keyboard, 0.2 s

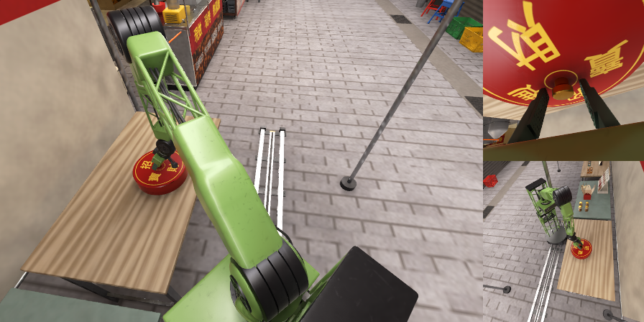R -438 897 768, -49 85 18, -36 -1 -93, 56. Base. Camera 1782, 0 75 66, 100 0 0

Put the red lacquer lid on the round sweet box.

> r2
